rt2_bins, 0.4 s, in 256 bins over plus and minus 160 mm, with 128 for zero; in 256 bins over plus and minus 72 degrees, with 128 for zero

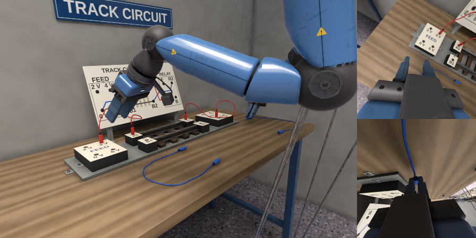R 475 -413 50, 11 53 -84, -99 7 -8, 12. L 435 344 209, 61 22 -76, 34 -94 0, 38. Base. Camera -102 608 342, 72 -65 -26, -68 -74 -4

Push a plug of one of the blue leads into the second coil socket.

0 130 131 187 108 93 164 255 128 128 128 128 128 128 152 128 128 128
